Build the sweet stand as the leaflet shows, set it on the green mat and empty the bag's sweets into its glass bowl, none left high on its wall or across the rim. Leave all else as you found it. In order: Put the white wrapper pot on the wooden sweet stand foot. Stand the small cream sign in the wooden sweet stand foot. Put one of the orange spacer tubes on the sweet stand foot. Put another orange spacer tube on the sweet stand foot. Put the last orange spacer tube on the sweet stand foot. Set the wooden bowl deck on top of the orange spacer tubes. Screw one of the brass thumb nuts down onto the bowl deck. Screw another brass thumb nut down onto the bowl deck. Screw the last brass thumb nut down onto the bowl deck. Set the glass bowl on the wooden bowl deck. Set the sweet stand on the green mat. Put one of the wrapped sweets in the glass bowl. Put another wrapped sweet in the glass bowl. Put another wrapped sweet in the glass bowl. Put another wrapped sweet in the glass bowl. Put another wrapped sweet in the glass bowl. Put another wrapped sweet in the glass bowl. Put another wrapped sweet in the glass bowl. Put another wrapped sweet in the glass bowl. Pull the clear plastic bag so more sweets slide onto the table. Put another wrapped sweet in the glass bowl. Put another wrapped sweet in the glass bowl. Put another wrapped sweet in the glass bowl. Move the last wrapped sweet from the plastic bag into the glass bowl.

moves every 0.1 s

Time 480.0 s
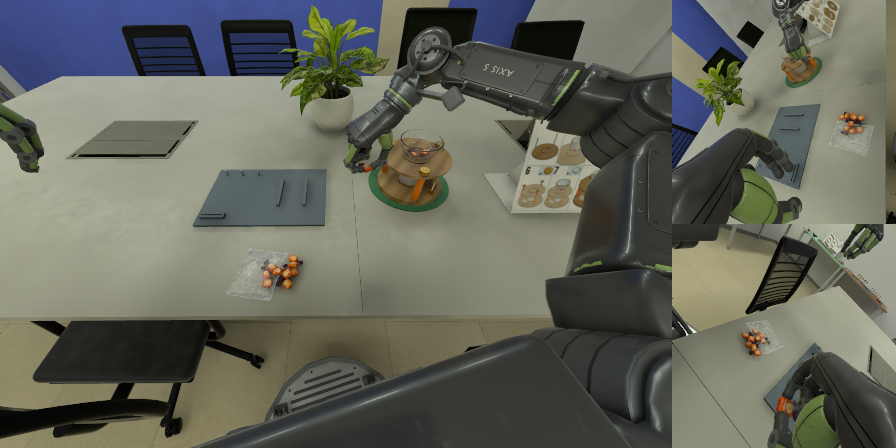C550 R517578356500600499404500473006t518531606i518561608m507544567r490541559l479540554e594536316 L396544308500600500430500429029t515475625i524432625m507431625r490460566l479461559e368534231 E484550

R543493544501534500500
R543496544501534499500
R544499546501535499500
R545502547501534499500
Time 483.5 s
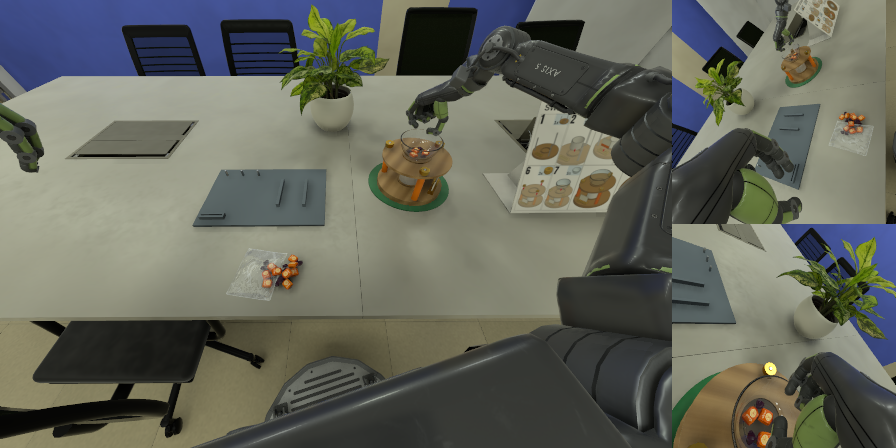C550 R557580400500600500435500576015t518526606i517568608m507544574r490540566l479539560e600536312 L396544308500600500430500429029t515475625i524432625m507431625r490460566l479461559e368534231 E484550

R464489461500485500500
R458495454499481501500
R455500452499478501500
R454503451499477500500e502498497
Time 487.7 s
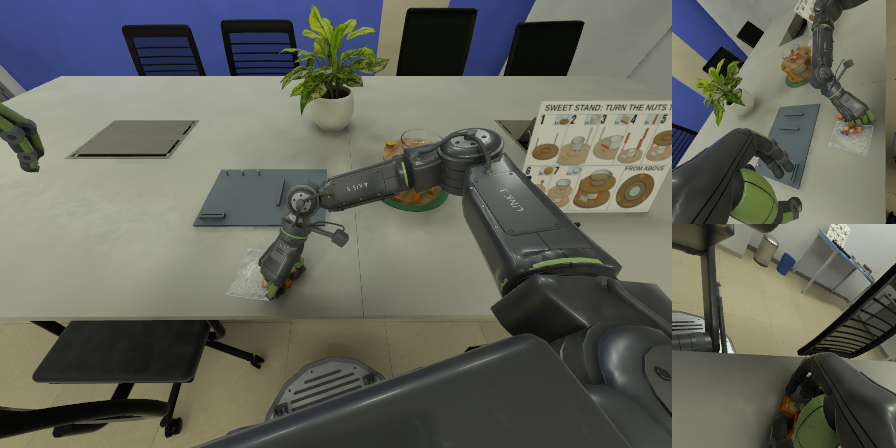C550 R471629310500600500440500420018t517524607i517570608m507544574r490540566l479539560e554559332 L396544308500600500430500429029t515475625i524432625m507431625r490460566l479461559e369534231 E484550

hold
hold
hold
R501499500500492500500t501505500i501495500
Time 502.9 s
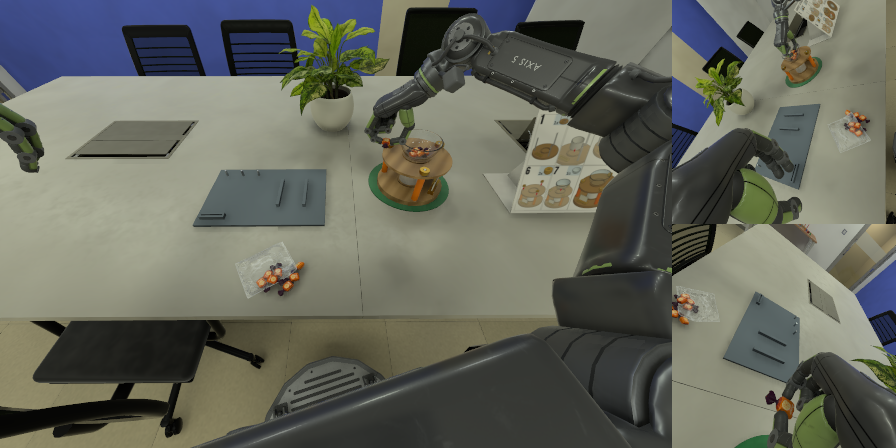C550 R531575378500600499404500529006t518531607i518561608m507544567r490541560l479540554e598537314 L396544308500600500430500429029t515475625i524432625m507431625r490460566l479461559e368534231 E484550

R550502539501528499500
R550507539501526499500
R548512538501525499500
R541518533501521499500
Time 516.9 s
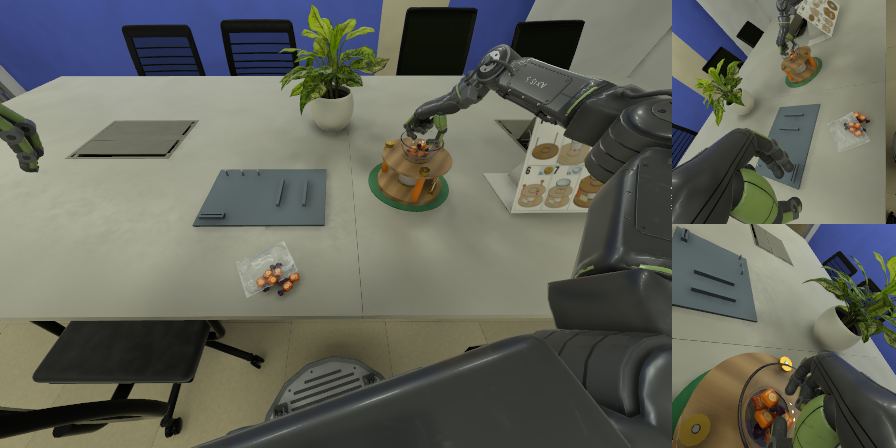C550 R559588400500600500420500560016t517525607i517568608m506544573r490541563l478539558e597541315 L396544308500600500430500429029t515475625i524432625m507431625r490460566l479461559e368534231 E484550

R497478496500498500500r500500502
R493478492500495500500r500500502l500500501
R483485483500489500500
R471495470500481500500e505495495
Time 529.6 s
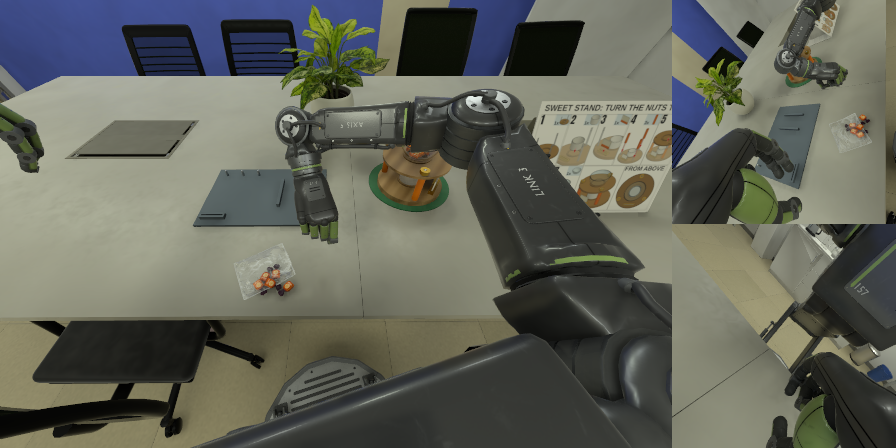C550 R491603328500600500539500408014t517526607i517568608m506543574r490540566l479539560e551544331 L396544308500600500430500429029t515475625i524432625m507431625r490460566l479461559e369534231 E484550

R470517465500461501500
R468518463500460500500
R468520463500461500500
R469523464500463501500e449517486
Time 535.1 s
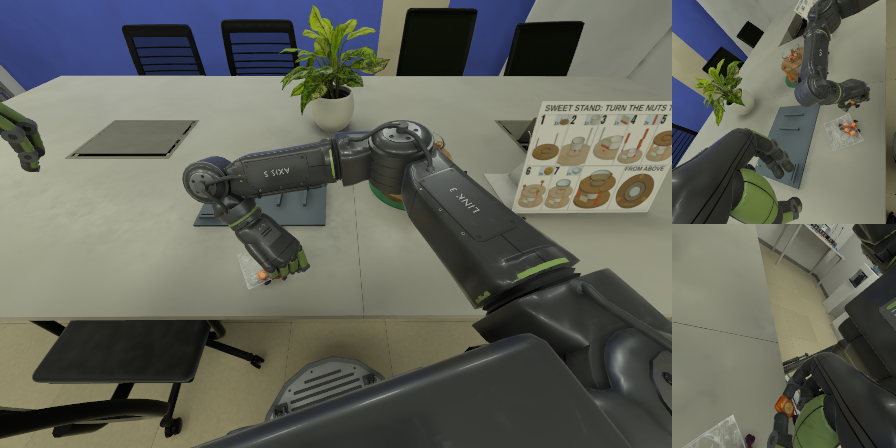C550 R475606313500600500580500440008t518530606i518561608m506544566r490542559l478541554e523553327 L396544309500600500430500429029t515475625i524432625m507431625r490460566l479461559e369534232 E484550

R524456523500535500500m500500501e539457508
R527463526500535500500e544471506
R529469528500535500500
R530474529500534500500
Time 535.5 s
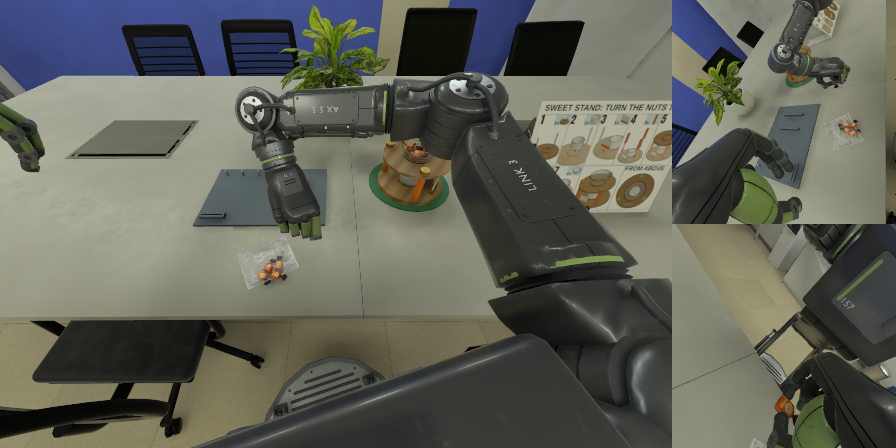C550 R486591324500600500540500408008t518530606i518561607m506544567r490542559l478541554e542539330 L396544309500600500430500429029t515475625i524432625m507431625r490460566l479461559e369534231 E484550

R531477530500534500500
R531480530500534500500
R531483530499534499500
R530485530500534499500
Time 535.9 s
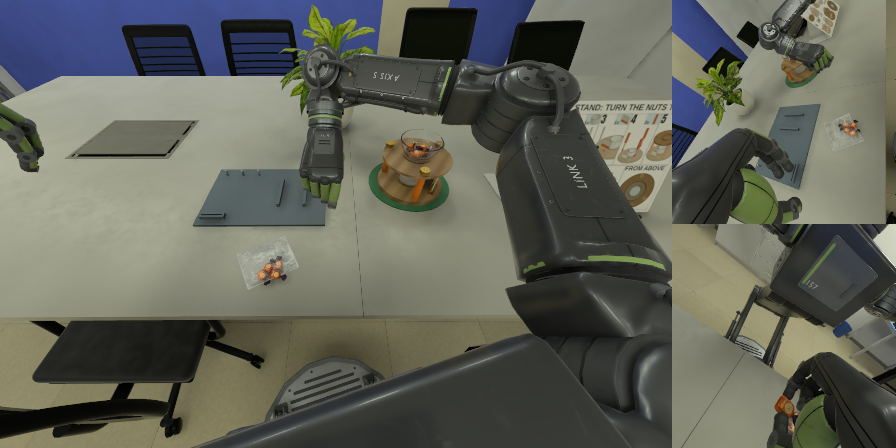C550 R497583336500600500496500400008t518530606i518561607m506544567r490542559l478541554e560536329 L396544308500600500430500429029t515475625i524432625m507431625r490460566l479461559e369534231 E484550

R530487530500535500500
R531488530501535500500
R532489530501534500500
R531491530500534500500
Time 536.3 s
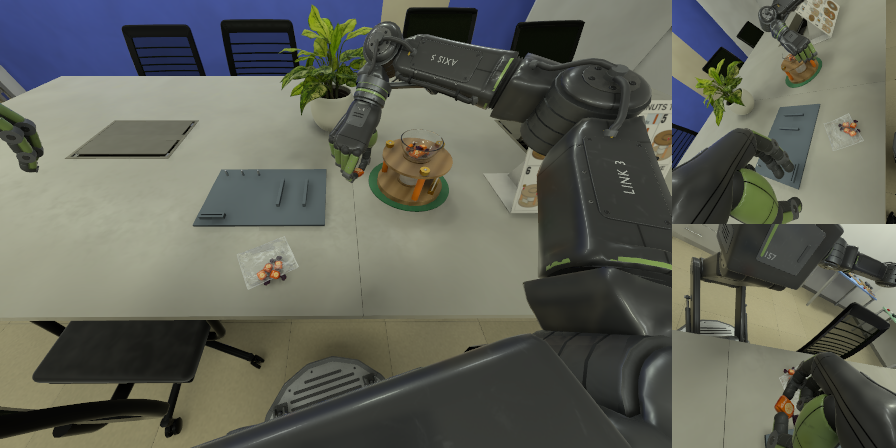C550 R511578351500600500441500419008t518530606i518561607m506544567r490542559l478541554e576536325 L396544308500600500430500429029t515475625i524432625m507431625r490460566l479461559e369534231 E484550

R531492530500534500500
R531494530500534500500
R532495531501534500500
R533496531501534499500
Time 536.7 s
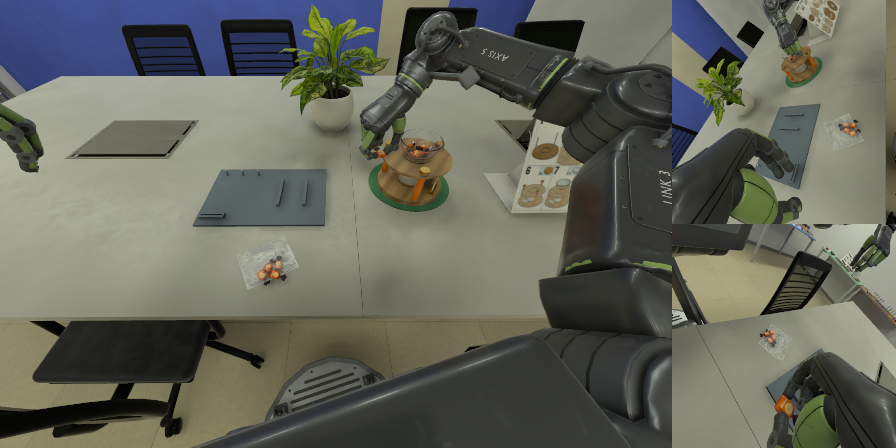C550 R524576364500600500409500458008t518530606i518561607m506544567r490542559l478541554e588536320 L396544308500600500430500429029t515475625i524432625m507431625r490460566l479461559e368534231 E484550

R533497531501534499500
R533498532501534500500
R533499533501534500500
R534502534500534500500
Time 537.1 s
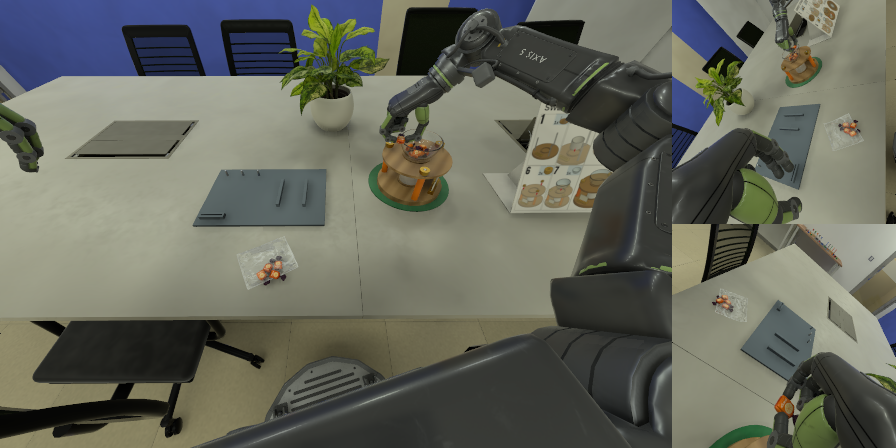C550 R538575379500600500400500508008t518530606i518561607m506544567r490542559l478541554e596536315 L396544308500600500430500429029t515475625i524432625m507431625r490460566l479461559e368534231 E484550

R535504535500535500500
R536507536501535499500
R537509536501534499500
R535515534501531499500
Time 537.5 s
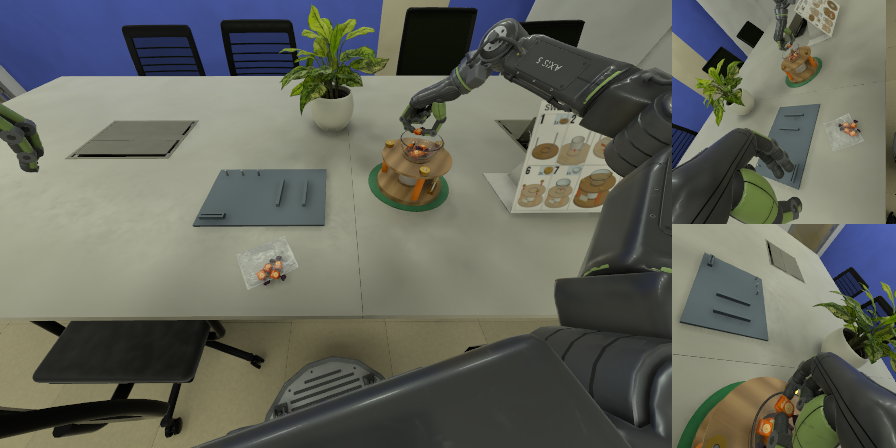C550 R554579395499600499417500556008t518530606i518561607m506544567r490542559l478541554e599537313 L396544308500600500430500429029t515475625i524432625m507431625r490460566l479461559e368534231 E484550

R531521530501529499500e499502502
R521523521501522499500e499501501
R511520511501515500500
R504512504501508500500
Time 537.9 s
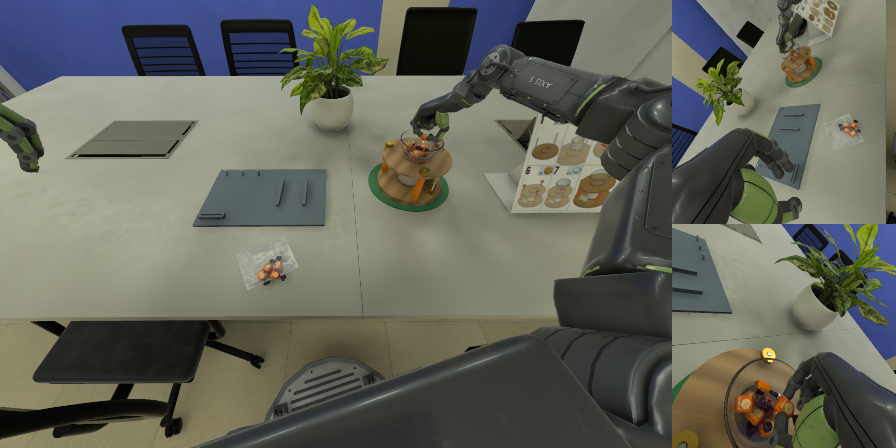C550 R562588403499600499438500578008t518530606i518561607m506544567r490542559l478541554e599538313 L396544308500600500430500429029t515475625i524432625m507431625r490460566l479461559e368534231 E484550

R501504500
hold
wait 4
R499498499
hold
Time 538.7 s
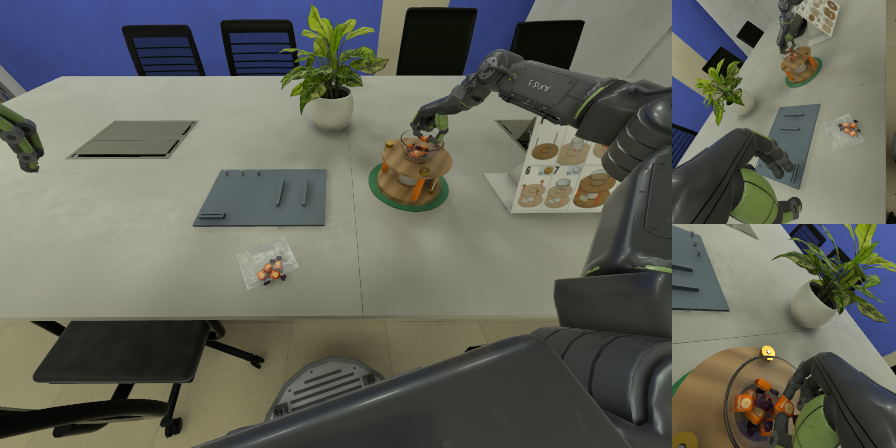C550 R562589403500600500438500579008t518530606i518561607m506544567r490542559l478541554e599539313 L396544308500600500430500429029t515475625i524432625m507431625r490460566l479461559e368534231 E484550

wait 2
R500499499i500498499
Rt501500500i500499500
Rt500498500i500502500
Rt499495500i499504500
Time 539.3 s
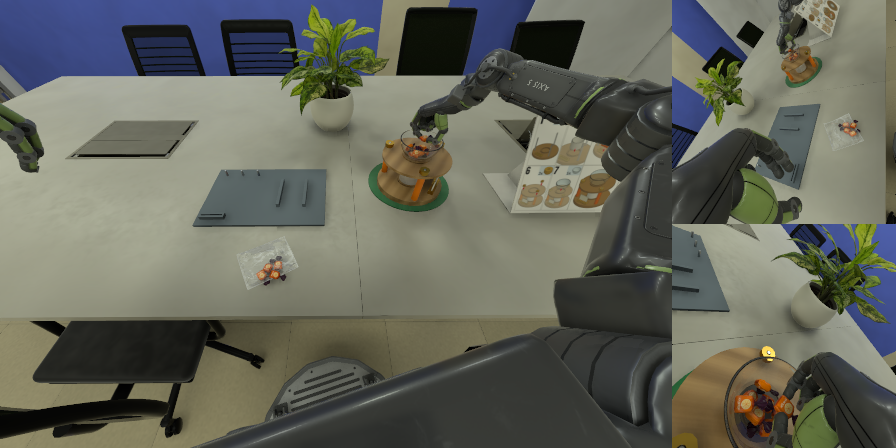C550 R562589403500600500438500579009t518530606i518562608m506544567r490542559l478541554e599539313 L396544308500600500430500429029t515475625i524432625m507431625r490460566l479461559e368534231 E484550

Rt499495500i500505499
Rt499498500i499505500m500500502r500500502l500500502
Rm500499504r500499504l500499504
Rm500499505r500499505
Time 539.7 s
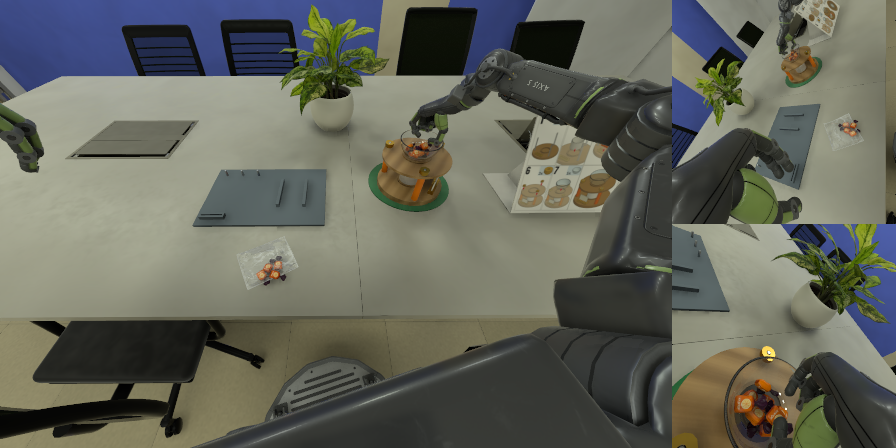C550 R562589403500600500438500579015t517526606i517567607m506544569r490541561l478540556e599539313 L396544308500600500430500429029t515475625i524432625m507431625r490460566l479461559e368534231 E484550

R500493499m500500504r500498503l501499503
R500484499m500500503r500500502
R498478496500497500500r500500502l501500501
R495477491500491500500l500500501
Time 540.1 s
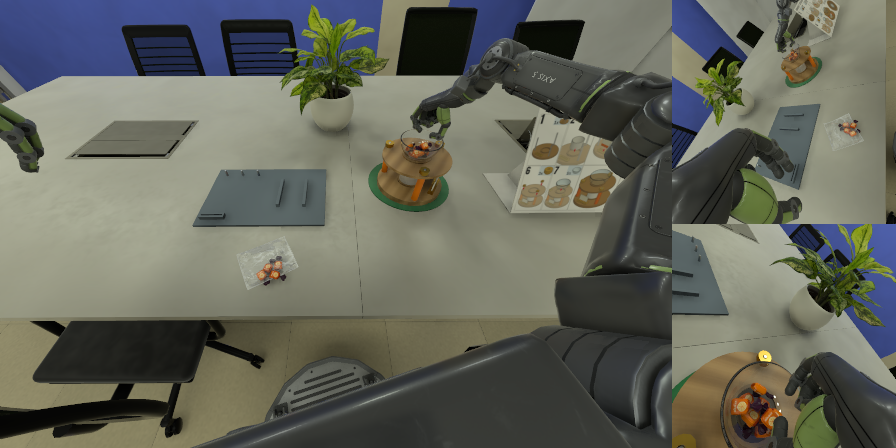C550 R561584402500600500437500578015t517526606i517568608m506543574r490540565l479539559e599537313 L396544308500600500430500429029t515475625i524432625m507431625r490460566l479461559e368534231 E484550

R489484482500482500500
R483493471500471500500
R478500464500464500500
R476503464499462500500
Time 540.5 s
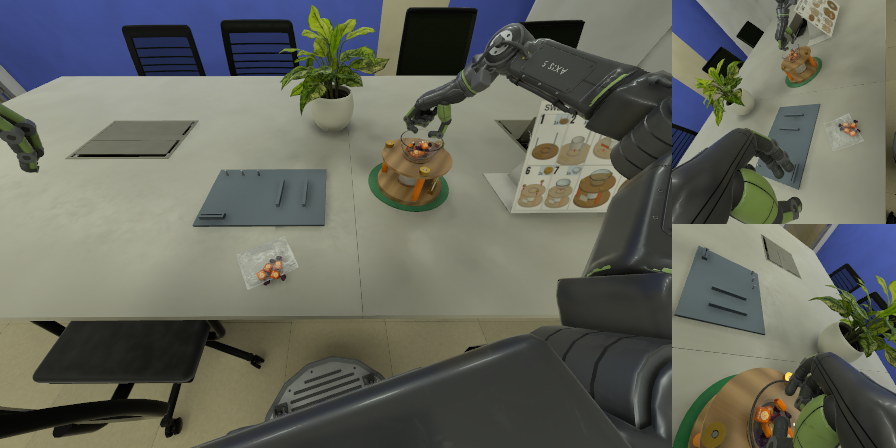C550 R555580392500600501412500548015t517526606i517568608m506543574r490540566l478539559e600538312 L396544308500600500430500429029t515475625i524432625m507431625r490460566l479461559e368534231 E484550

R476505466499461500500
R476506468499460500500
R477506470499461501500
R476506471499461501500
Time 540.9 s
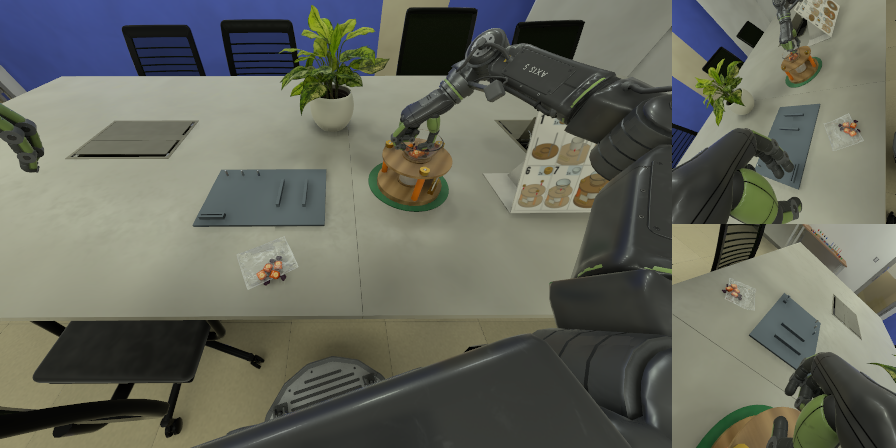C550 R545583378500600500400500492015t517526606i517568608m506543574r490540566l478539559e597540315 L396544308500600500430500429029t515475625i524432625m507431625r490460566l479461559e368534231 E484550

R476506472499461500500
R476506473499461500500
R477507475499461500500e474499515
R477507476500461500500
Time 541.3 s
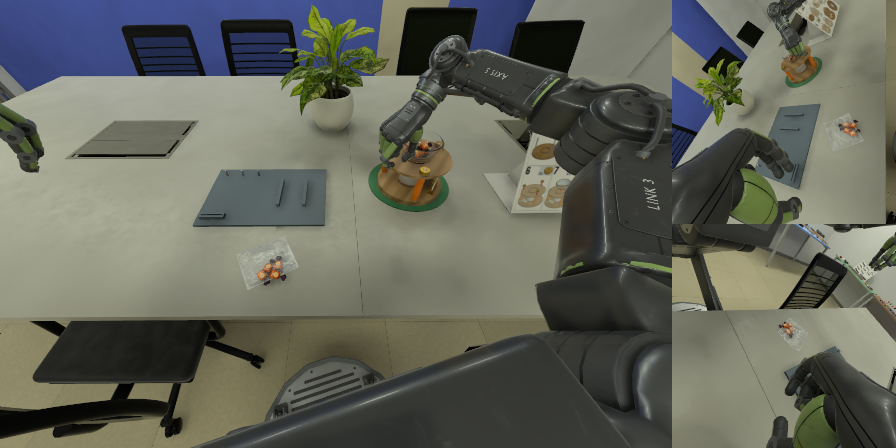C550 R536585368500600500417500445015t517526606i517568608m506543574r490540566l478539559e588541321 L396544308500600500430500429029t515475625i524432625m507431625r490460566l479461559e368534231 E484550

R477507477500462501500
R476507478499462500500
R476507479499462500500
R476507480500461500500
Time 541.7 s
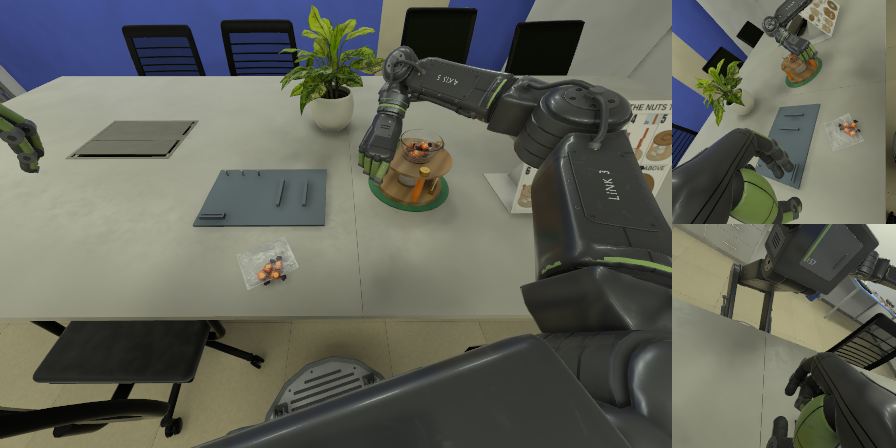C550 R524589358500600500468500405015t517526606i517568608m506543574r490540566l478539559e576542327 L396544308500600500430500429029t515475625i524432625m507431625r490460566l479461559e368534231 E484550

R477507480500461500500e468498509
R476507481500462500500e465487506
R476507482500462500500e461476502
R475506482500462500500e460479501
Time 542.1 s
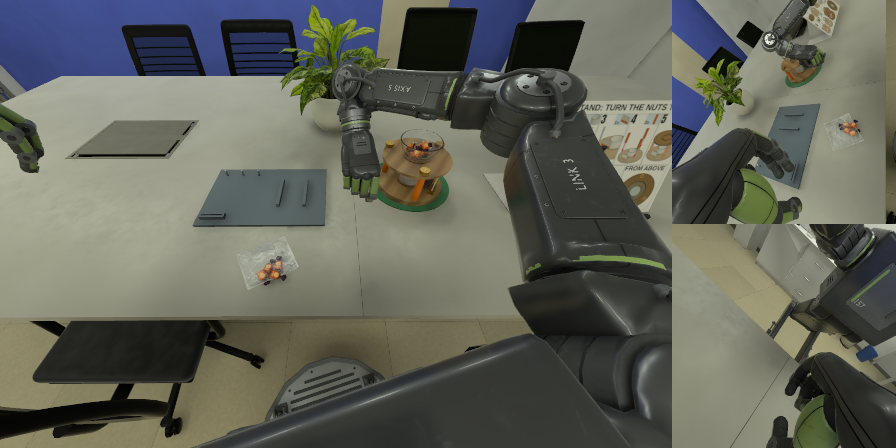C550 R515592351500600500517500402015t517526606i517568608m506543574r490540566l478539559e561536329 L396544308500600500430500429029t515475625i524432625m507431625r490460566l479461559e369534231 E484550

R475507482499461501500e462484499
R475508484499461501500e464489498
R475508485500462500500e465488495
R475507485500462500500e465489494
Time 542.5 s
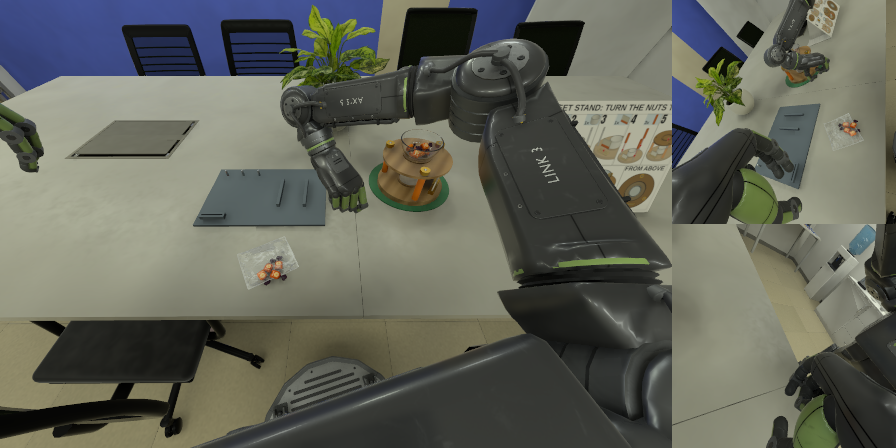C550 R503596343500600500574500432015t517526606i517568608m506543574r490540566l478539559e546530328 L396544308500600500430500429029t515475625i524432625m507431625r490460566l479461559e369534231 E484550

R474508485500461501500e468492494
R473509485500461501500
R473508486500462501500
R473509487500462501500
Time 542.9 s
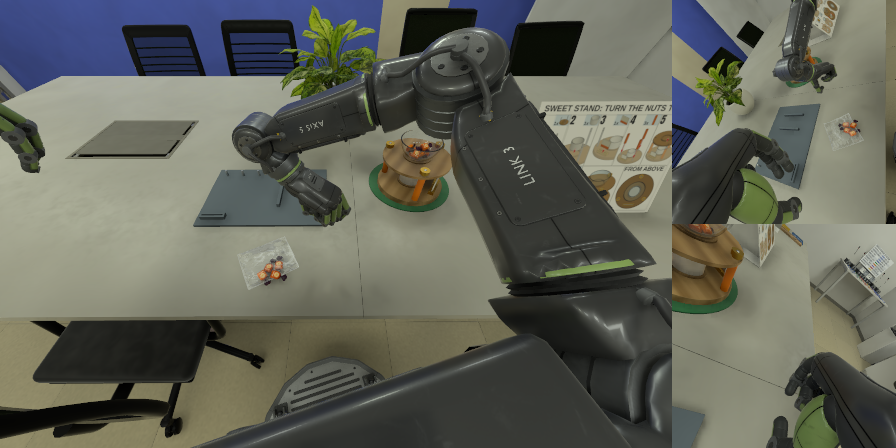C550 R491601337500600500599500484015t517526606i517568608m506543574r490540566l478539559e533529326 L396544308500600500430500429029t515475625i524432625m507431625r490460566l479461559e369534231 E484550

R472509488500462500500
R471509488500462500500
R470510488500462501500e483512498
R470511488500461501500e489527504
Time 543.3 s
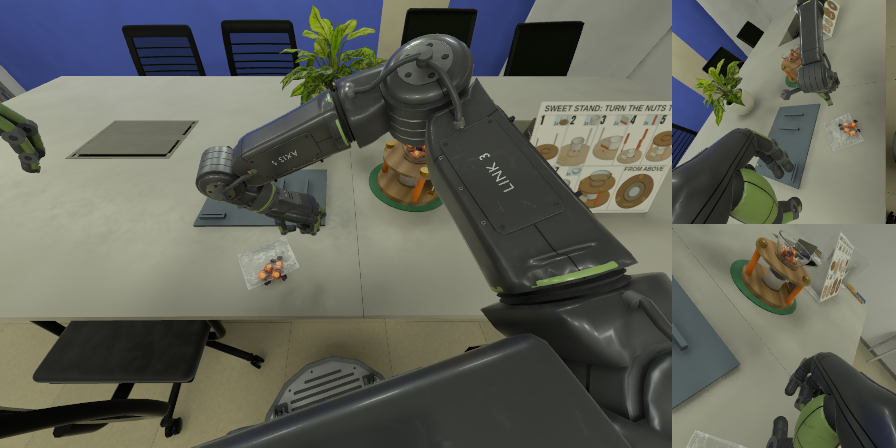C550 R480604333501600500594499533015t517526606i517568608m506543574r490540566l478539559e524531324 L396544309500600500430500429029t515475625i524432625m507431625r490460566l479461559e369534231 E484550

R469511489500461501500e493537507
R469511490501462501500e494540506
R467513491501462501500e495540504
R466514491500462501500e493537501
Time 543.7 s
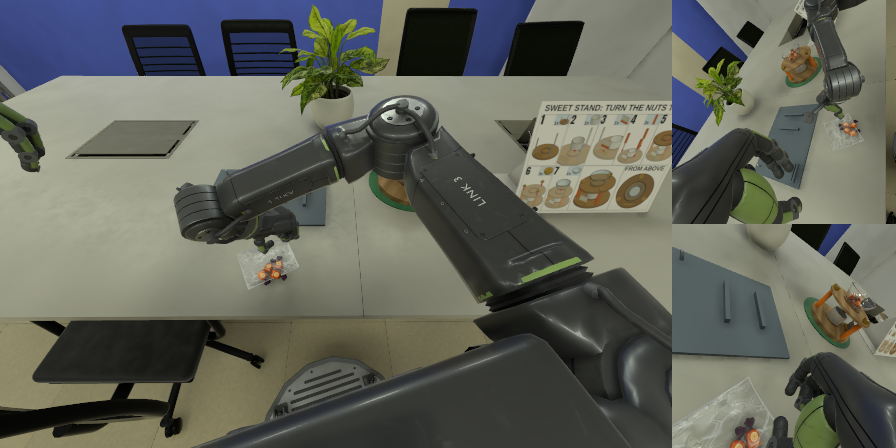C550 R466609329501600500560500580015t517526606i517568608m506543574r490540566l478539559e521547326 L396544309500600500430500429029t515475625i524432625m507431625r490460566l479461559e369534232 E484550

R465515492500462501500e495535499 Le500499499
R464518492500462501500e496534498
R468520493500466501500e500535498
R476519496501472502500e503532498
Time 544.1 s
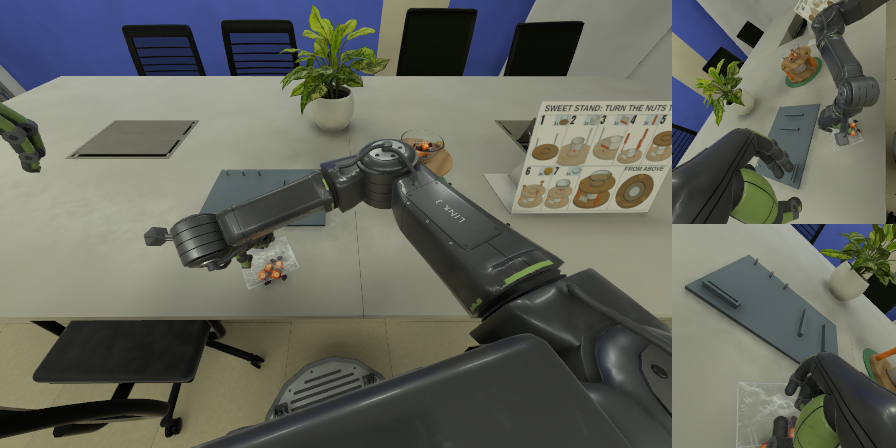C550 R448618325501600499502501600015t517526606i517568608m506543574r490540566l478539559e520561325 L396544309500600500430500429029t515475625i524432625m507431625r490460566l479461559e369534231 E484550

R486515498501482502500e503524498
R495507499500492501500e502512499
hold
R502500500
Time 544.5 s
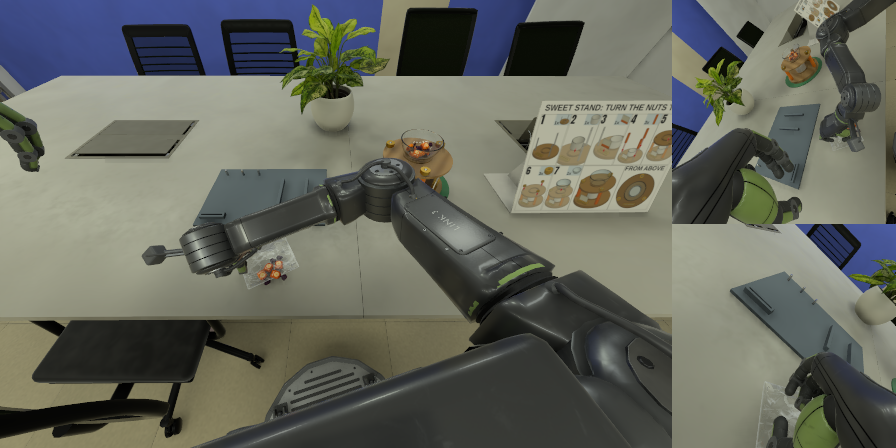C550 R444622324500600500485500599015t517526606i517568608m506543574r490540566l478539559e521567325 L396544309500600500430500429029t515475625i524432625m507431625r490460566l479461559e369534232 E484550

hold
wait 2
R502499500
R503499500
R502499500
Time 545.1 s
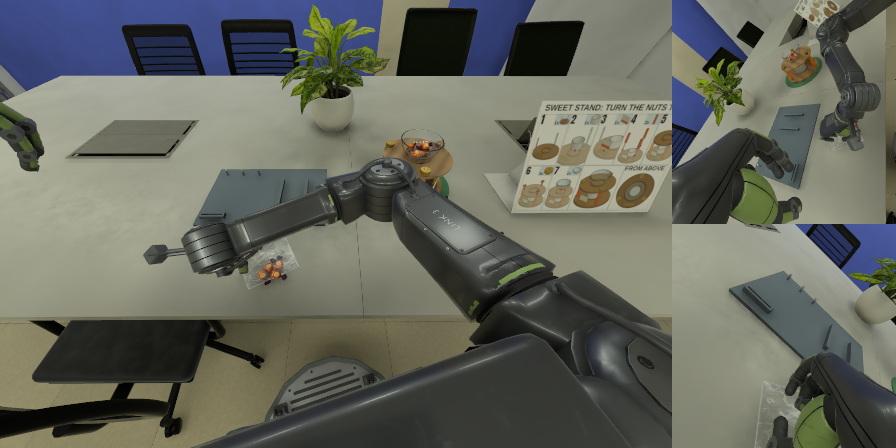C550 R445622325500600500486500599015t517526606i517568608m506543574r490540566l478539559e521567325 L396544309500600500430500429029t515475625i524432625m507431625r490460566l479461559e369534232 E484550

hold
hold
Rt499494501i499506500
R502501500t499491501i499509500
R503503499
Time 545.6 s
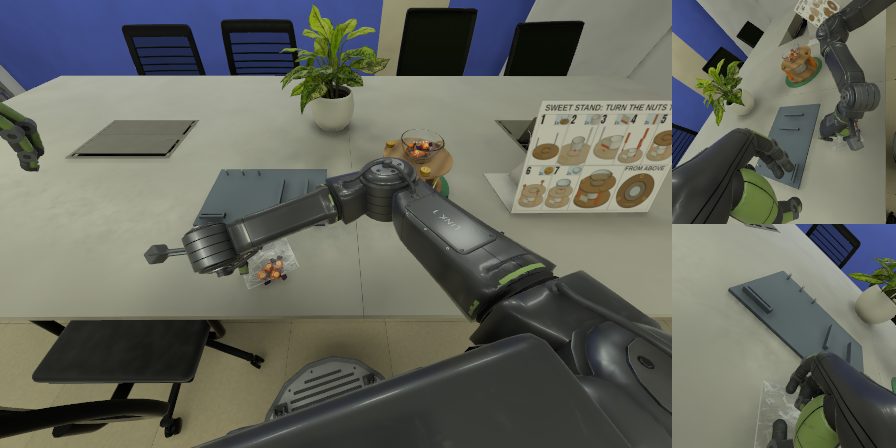C550 R445622325500600500486500599022t516521607i517573608m506543574r490540566l478539559e521568325 L396544309500600500430500429029t515475625i524432625m507431625r490460566l479461559e369534232 E484550

R503505499
R502504499i500501500
R502504499
R503504499t500500499
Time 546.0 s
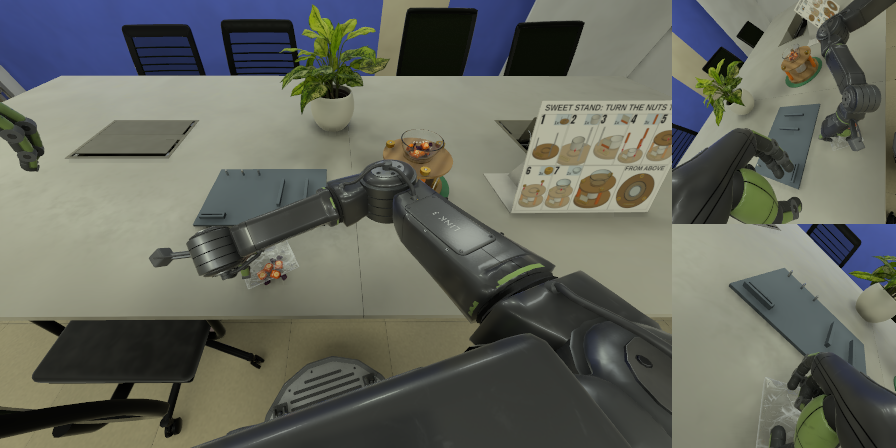C550 R445624325500600500486500599028t516517607i516577608m506543574r490540566l478539559e522569325 L396544309500600500430500429029t515475625i524432625m507431625r490460566l479461559e369534232 E484550

R502504500
R501504500
R501504499e499507498
R501504499e501510498
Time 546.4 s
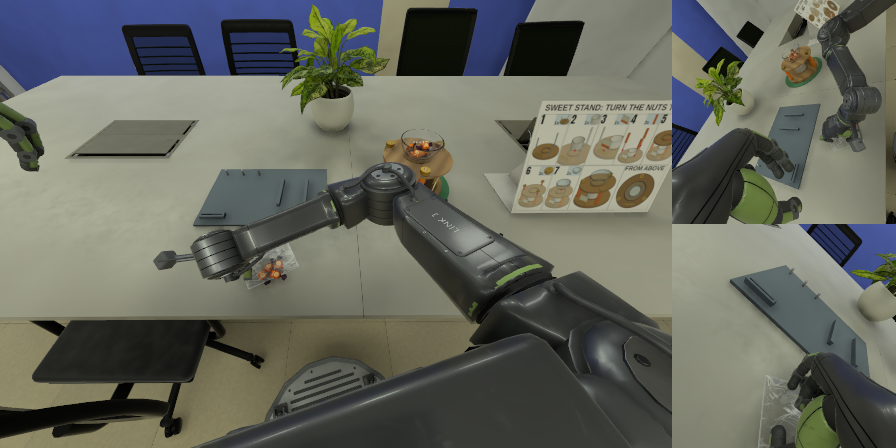C550 R446627325500600500486500599028t516517606i516577608m506543574r490540566l478539559e522570325 L396544309500600500430500429029t515475625i524432625m507431625r490460566l479461559e369534232 E484550

R501504500e500511497
R501504500e500511497
R501504499
R501504499
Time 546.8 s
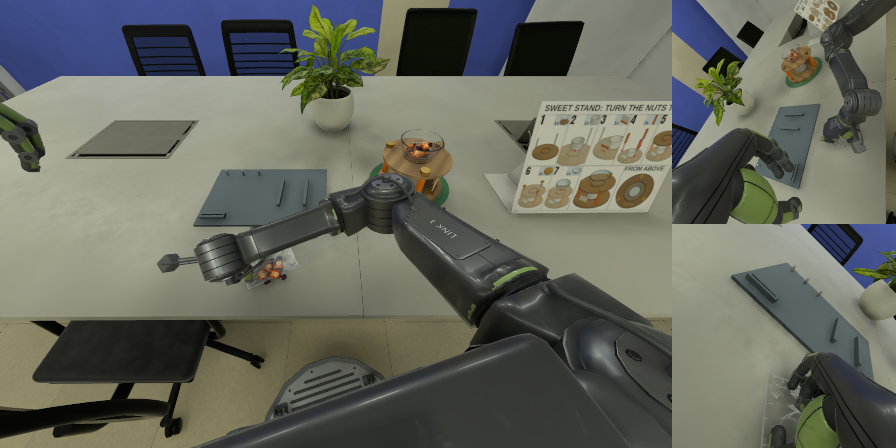C550 R446629325500600500486500599028t516517606i516577608m506543574r490540566l478539559e522575324 L396544309500600500430500429029t515475625i524432625m507431625r490460566l479461559e369534231 E484550

R501504499
R501499499
hold
hold
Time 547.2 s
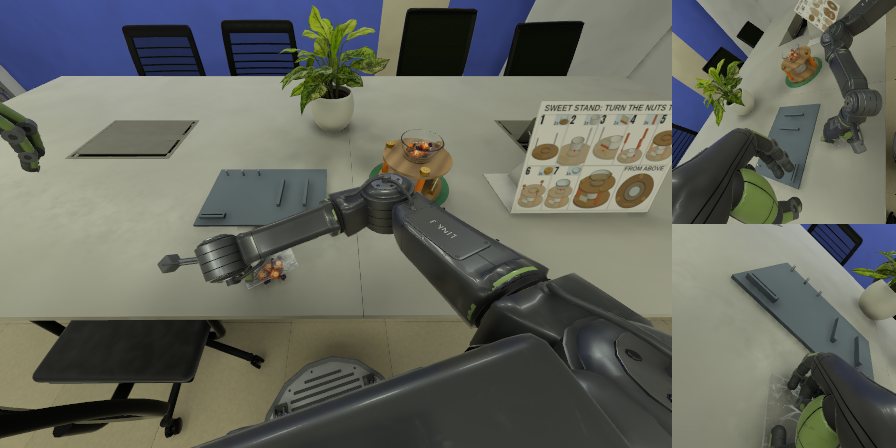C550 R446629325500600500486500599027t516518606i516577607m506543574r490540566l478539559e522575324 L396544309500600500430500429029t515475625i524432625m507431625r490460566l479461559e369534232 E484550

hold
hold
hold
Rt501505500i501495500
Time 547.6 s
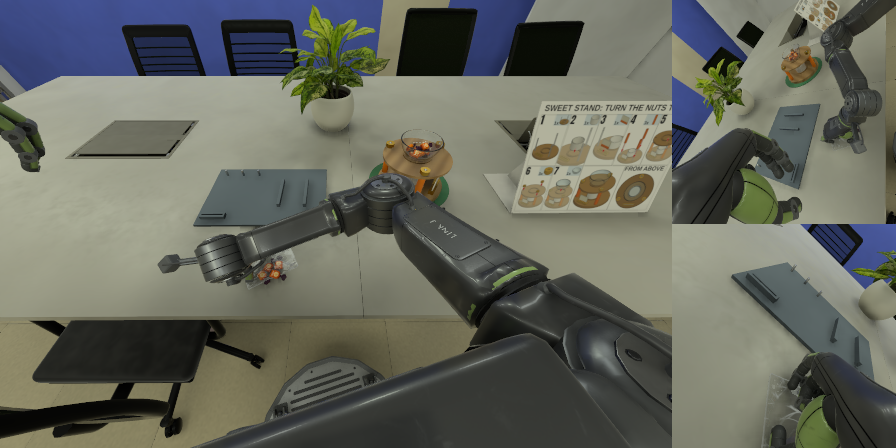C550 R446629325500600500486500599027t516518606i516576607m506543574r490540566l478539559e522575324 L396544309500600500430500429029t515475625i524432625m507431625r490460566l479461559e369534232 E484550

hold
hold
R501500499i500495500
Rt500501500i500495500
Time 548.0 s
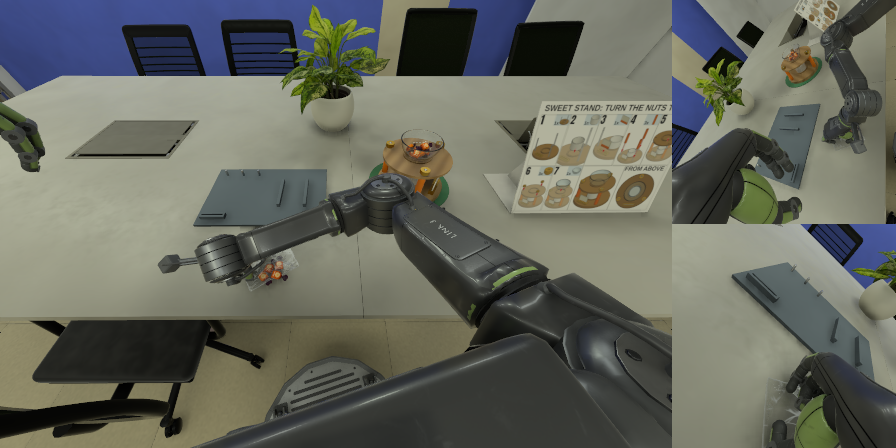C550 R446629325500600500486500599020t517522606i517571607m506543574r490540566l478539559e522575324 L396544309500600500430500429029t515475625i524432625m507431625r490460566l479461559e369534231 E484550

R501501499
Rt499496500i500496501
Ri500496501
Ri500496501
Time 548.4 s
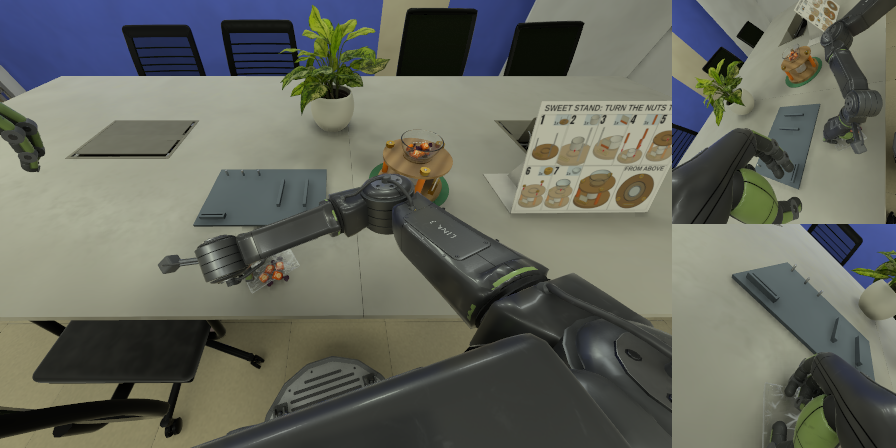C550 R446630325500600500486500599018t516521606i517566607m506543574r490540566l478539559e522575324 L396544309500600500430500429029t515475625i524432625m507431625r490460566l479461559e369534232 E484550

Ri500496501
Ri500496501
R502500499i500496501
Ri500496501
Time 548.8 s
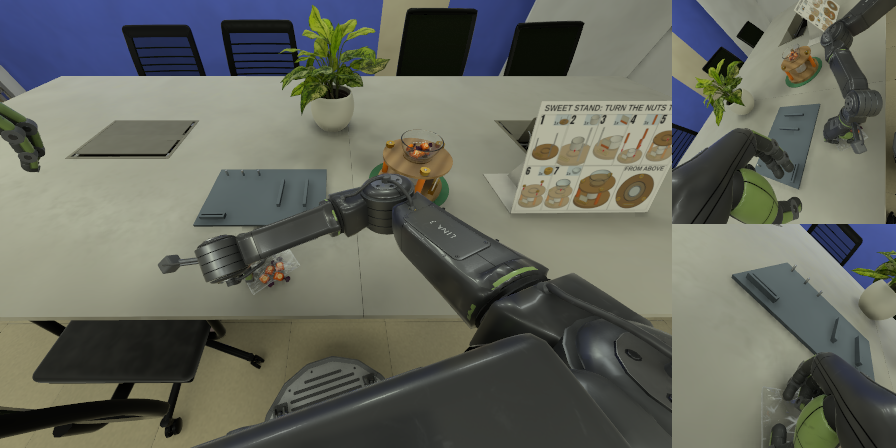C550 R446629325500600500486500599018t516519606i518560607m506543574r490540566l478539559e522575324 L396544309500600500430500429029t515475625i524432625m507431625r490460566l479461559e369534232 E484550

Ri500496501
Ri500496500
Ri500496500
Ri500496500
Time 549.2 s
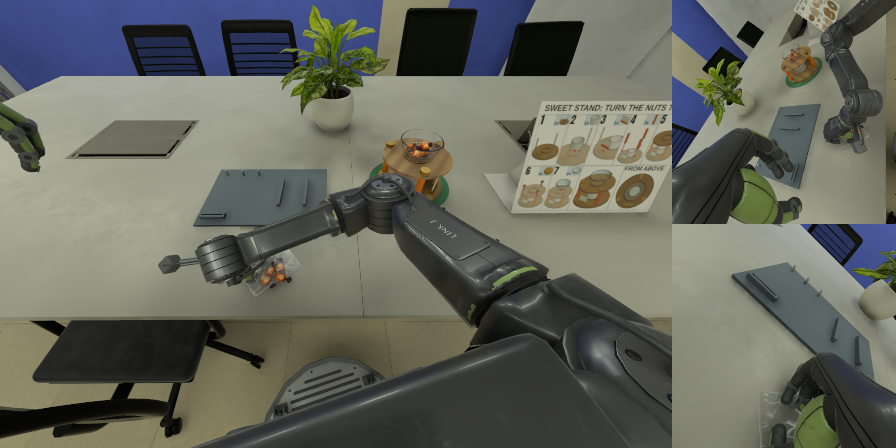C550 R446629325500600500486500599015t516519606i519555607m506543574r490540566l478539559e523575324 L396544309500600500430500429029t515475625i524432625m507431625r490460566l479461559e369534232 E484550

R501500500i500496501
Ri500496500
Ri500496500
Ri500496499
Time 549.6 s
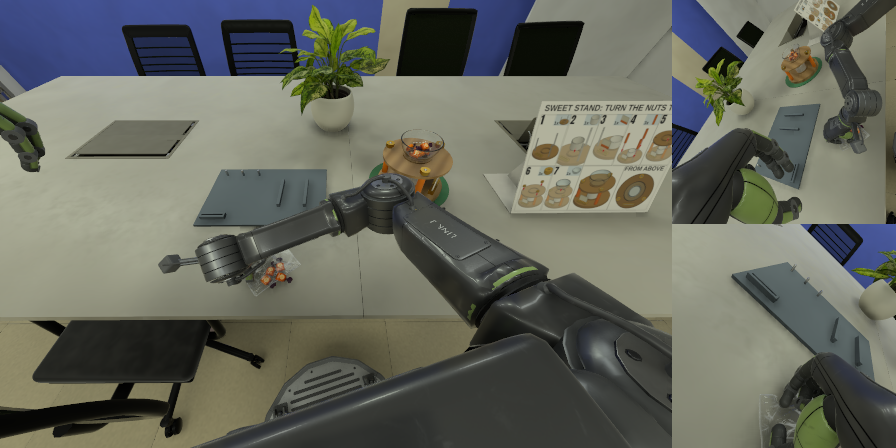C550 R446629325500600500486500599013t516519606i519550607m506543574r490540566l478539559e523575324 L396544309500600500430500429029t515475625i524432625m507431625r490460566l479461559e369534232 E484550

Rt501505499r500500499
R501500499t501510498i501494496m500500497r500500497l501500497
Rt501513497i502492494
R501500499t501512497i502491494m500500497r500500497
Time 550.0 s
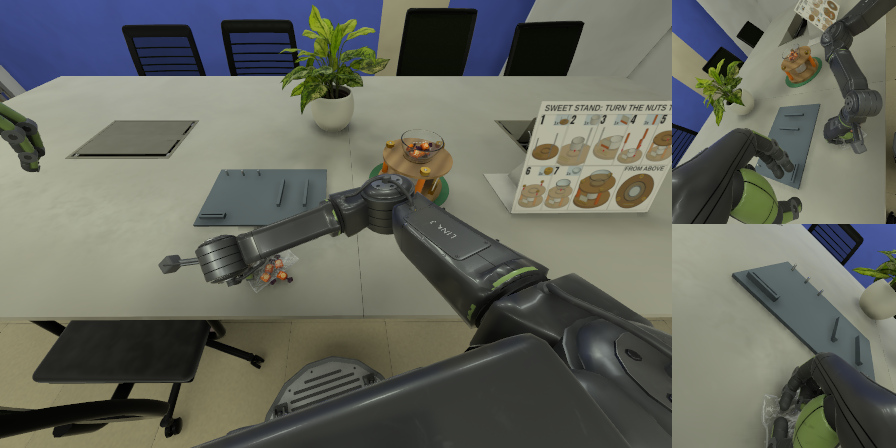C550 R446630325500600500486500599002t517527605i521544604m506543572r490540563l479539557e523575324 L396544309500600500430500429029t515475625i524432625m507431625r490460566l479461559e369534232 E484550

R501500500t501509498m500500497r500500497l501501498
Rt501508498m500500497l501501498
Rt501507497m500500497r500500497l500500498
R501501500t501507496m500500497r500501497l500500498
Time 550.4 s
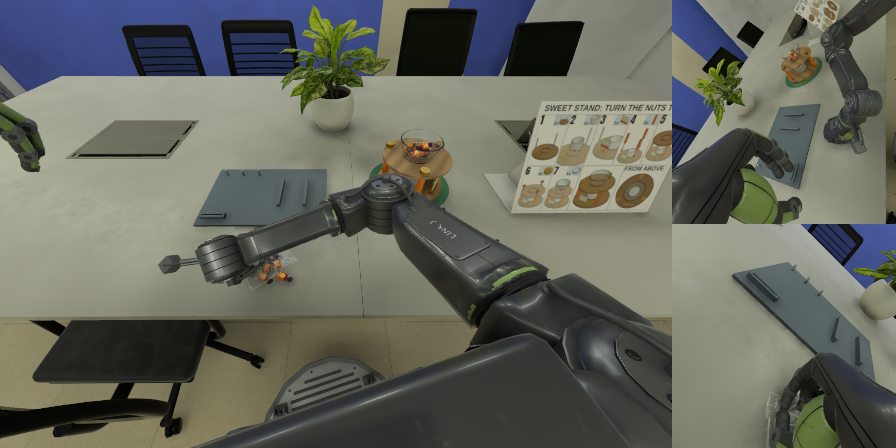C550 R446630325500600500486500599000t517534606i520547606m507543568r490540561l479540555e522575324 L396544309500600500430500429029t515475625i524432625m507431625r490460566l479461559e369534232 E484550

R501501500t501507495m500500497l500500498
Rm500500497r500501497l500501498
R501500500m500500497l500501498
Rm500501498r500501498
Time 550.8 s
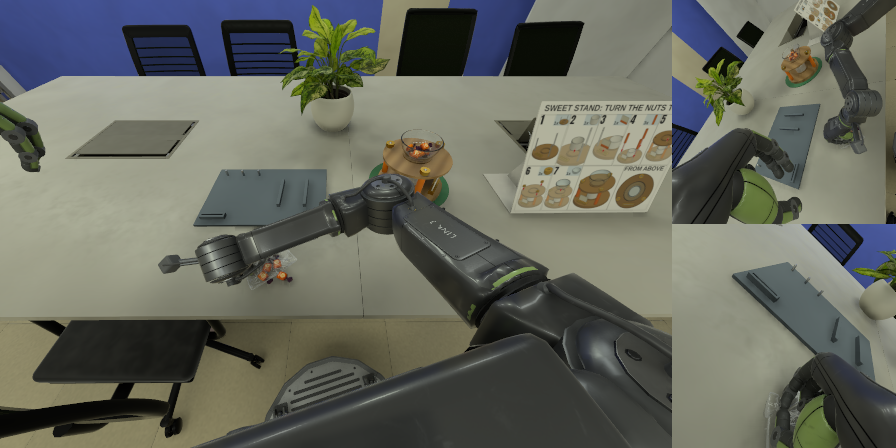C550 R446630325500600500486500599000t517534606i520547606m507543564r490541557l478541552e522575324 L396544309500600500430500429029t515475625i524432625m507431625r490460566l479461559e369534232 E484550

Rl500501499
Rm500501499r500501499
Rr500501499
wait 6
R502492500497500506500
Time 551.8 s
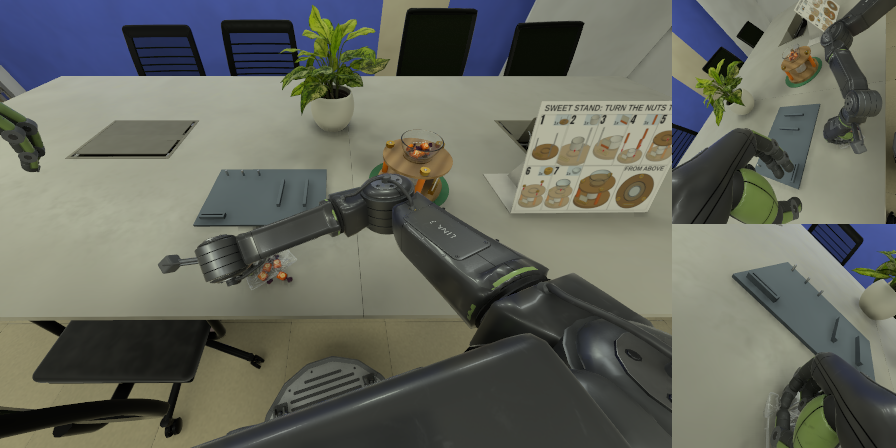C550 R446630325500600500486500599000t517534606i520547606m507545563r490543556l478542551e522575324 L396544309500600500430500429029t515475625i524432625m507431625r490460566l479461559e369534232 E484550

R503485500494500512500
R504480501493500515500
R505480502492500515500t502507495
R505481502492500514500
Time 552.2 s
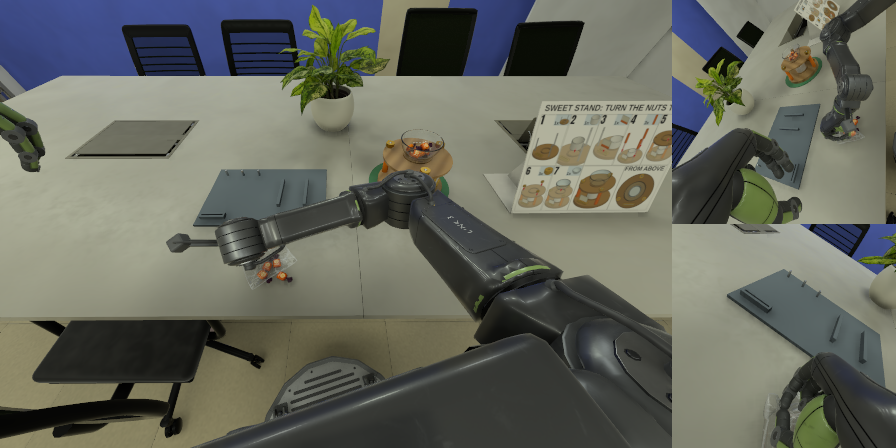C550 R446623325481598490485508599000t517534606i520547606m507545563r490543556l478542551e533575327 L396544309500600500430500429029t515475625i524432625m507431625r490460566l479461559e369534231 E484550

R505481502493500514500
R506481502493500515500
R507482503492500515500
R508483503492500515500
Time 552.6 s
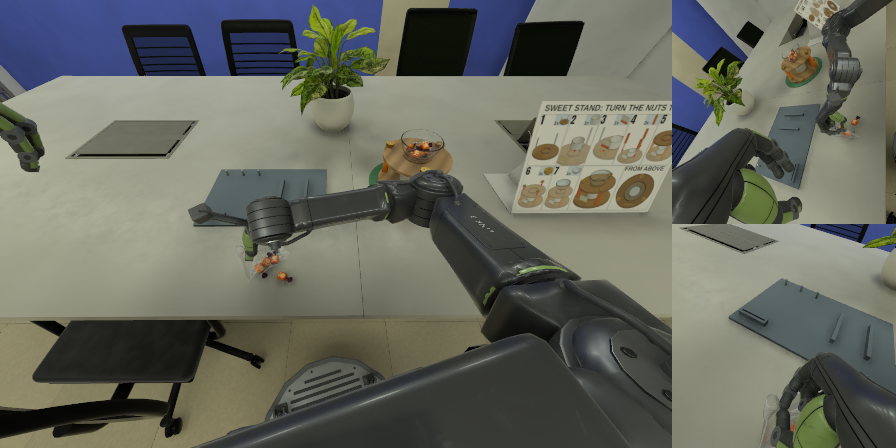C550 R447615325461589479482515597000t517534606i520547606m507545563r490543556l478542551e546577329 L396544309500600500430500429029t515475625i524432625m507431625r490460566l479461559e369534231 E484550

R508483504492500515500
R509483504492500515500
R509484504492500514500
R510485504492500514500
